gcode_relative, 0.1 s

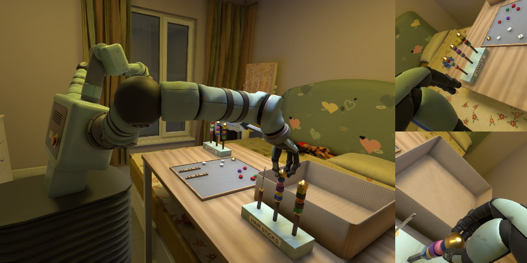R 405 -621 974, -1 0 -100, 93 -37 -1, 19, tips 12 24 104, 18 55 106, 4 55 105. L 529 240 1078, 0 0 -100, -77 64 0, 81, tips 13 10 103, 18 -89 104, 3 -90 105. Base. Camera -140 -858 1209, 66 71 -23, 74 -67 5

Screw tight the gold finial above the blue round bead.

T1 G91 G1 X0.3 Y0.0 Z0.2 A0.2 B0.0 C-11.2 S3.6
T2 G91 G1 X0.2 Y0.3 Z-0.2
